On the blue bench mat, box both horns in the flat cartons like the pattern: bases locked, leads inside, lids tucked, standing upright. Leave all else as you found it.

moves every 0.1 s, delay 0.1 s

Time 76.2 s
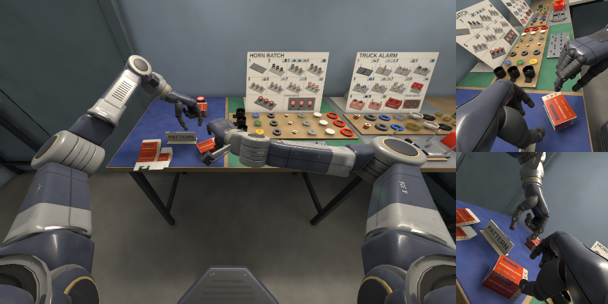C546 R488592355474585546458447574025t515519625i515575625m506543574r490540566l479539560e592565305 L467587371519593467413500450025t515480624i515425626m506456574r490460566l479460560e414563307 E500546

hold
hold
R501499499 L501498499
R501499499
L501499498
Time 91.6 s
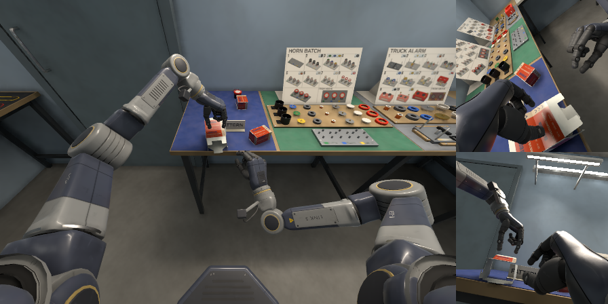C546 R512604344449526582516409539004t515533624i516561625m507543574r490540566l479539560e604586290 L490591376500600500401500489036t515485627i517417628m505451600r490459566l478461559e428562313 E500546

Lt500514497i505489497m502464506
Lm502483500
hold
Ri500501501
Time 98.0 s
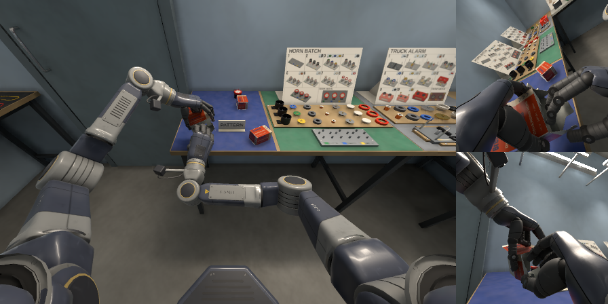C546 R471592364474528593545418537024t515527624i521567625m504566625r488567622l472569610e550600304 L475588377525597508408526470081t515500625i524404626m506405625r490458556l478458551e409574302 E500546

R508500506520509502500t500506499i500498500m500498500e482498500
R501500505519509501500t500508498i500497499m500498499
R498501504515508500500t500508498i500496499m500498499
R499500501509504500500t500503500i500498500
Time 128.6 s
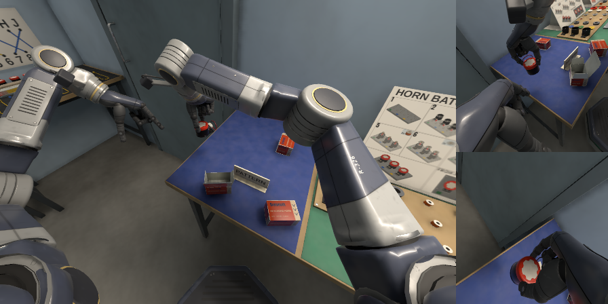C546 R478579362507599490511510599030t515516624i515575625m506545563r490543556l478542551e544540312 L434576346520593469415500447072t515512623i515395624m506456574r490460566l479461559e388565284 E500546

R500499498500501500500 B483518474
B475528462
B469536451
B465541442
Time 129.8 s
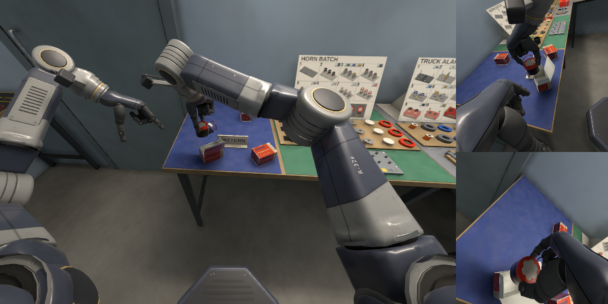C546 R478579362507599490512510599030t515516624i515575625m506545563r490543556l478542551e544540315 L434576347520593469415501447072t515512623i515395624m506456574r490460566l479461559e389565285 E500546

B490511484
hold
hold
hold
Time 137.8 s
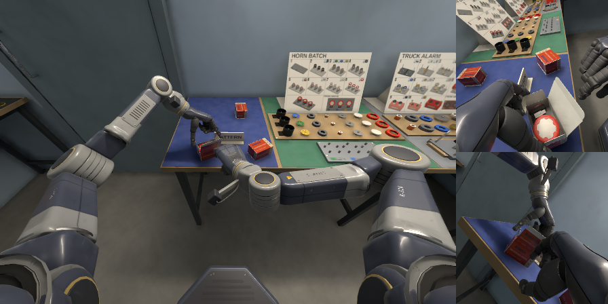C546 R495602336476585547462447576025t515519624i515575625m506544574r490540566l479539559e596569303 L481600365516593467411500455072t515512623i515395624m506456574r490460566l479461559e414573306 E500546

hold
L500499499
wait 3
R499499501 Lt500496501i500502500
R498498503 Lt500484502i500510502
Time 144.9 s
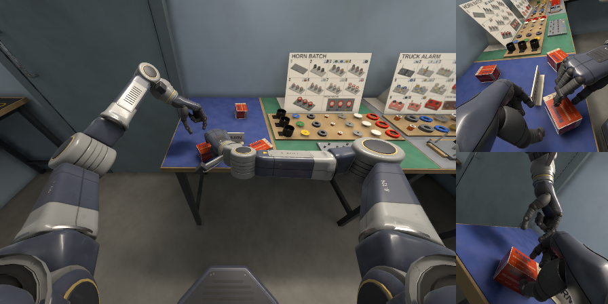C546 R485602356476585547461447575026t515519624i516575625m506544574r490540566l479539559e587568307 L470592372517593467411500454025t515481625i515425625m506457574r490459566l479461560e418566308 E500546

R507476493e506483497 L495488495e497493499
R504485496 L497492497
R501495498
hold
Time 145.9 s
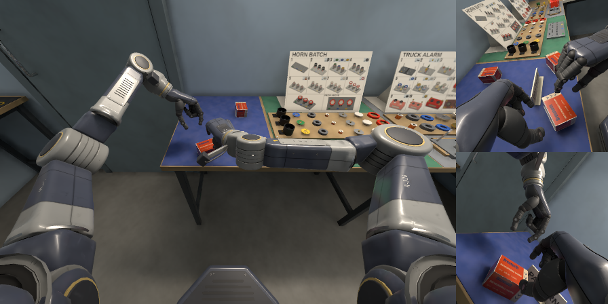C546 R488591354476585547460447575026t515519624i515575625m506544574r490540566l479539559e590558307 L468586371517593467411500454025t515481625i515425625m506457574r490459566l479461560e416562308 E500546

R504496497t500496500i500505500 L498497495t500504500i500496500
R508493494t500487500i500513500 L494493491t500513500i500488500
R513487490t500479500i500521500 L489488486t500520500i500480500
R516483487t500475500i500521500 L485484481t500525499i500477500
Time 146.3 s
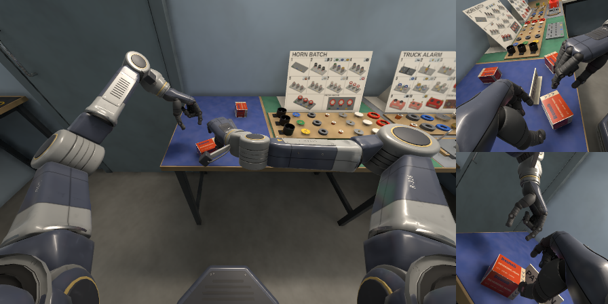C546 R490589352476585547460447575037t515511624i515583626m506544574r490540566l479539559e592558306 L466584369517593467411500454036t515488625i514418625m506457574r490459566l479461560e414562307 E500546

R518481487t500482499i500517499e516486488 L483483479t500519499i501482499
R518482487e518485486 L484484481
R514487490e513490489 L488487485
R509491493e508494493 L492491490
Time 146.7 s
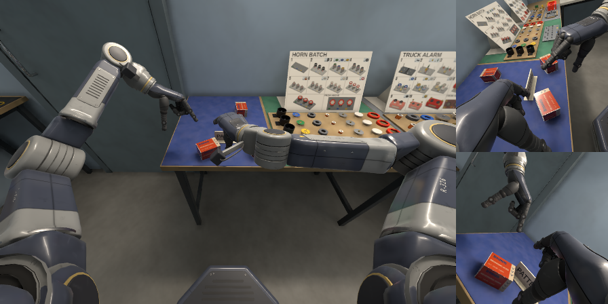C546 R498581347476585547460447575068t515490624i515602625m506544574r490540566l479539559e599552301 L459577361517593467411500454069t515510624i515396624m506457574r490459566l479461560e406562302 E500546

R505495496e505497496 L496495495
Re500500499 L499499498
hold
hold
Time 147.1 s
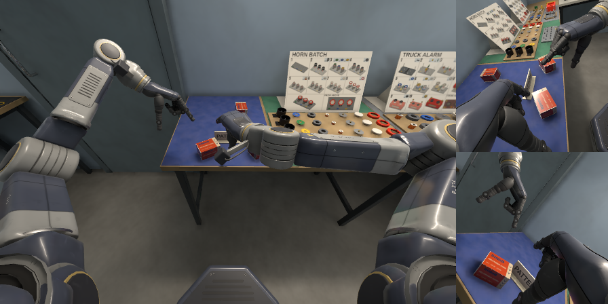C546 R499579346476585547460447575068t515489624i515602625m506544574r490540566l479539559e601550298 L458576359517593467411500454069t515510624i515396624m506457574r490459566l479461560e404561300 E500546

hold
hold
hold
hold
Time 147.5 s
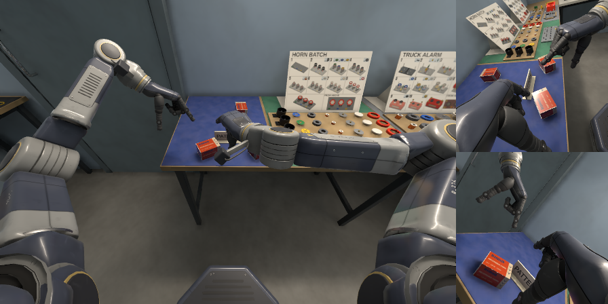C546 R499579346476585547460447575068t515489624i515602625m506544574r490540566l479539559e601550299 L458576359517593467411500454069t515510624i515396624m506457574r490459566l479461560e404561300 E500546

hold
hold
hold
hold
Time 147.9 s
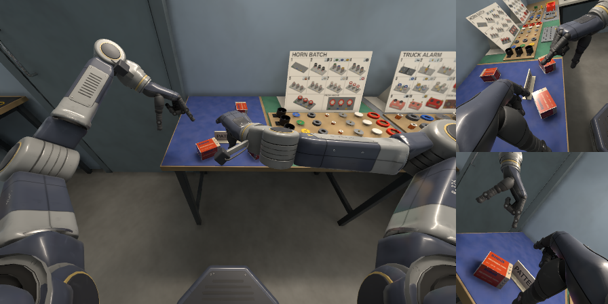C546 R499579346476585547460447575068t515489624i515602625m506544574r490540566l479539559e601550298 L458576359517593467411500454069t515510624i515396624m506457574r490459566l479461560e404561300 E500546

done
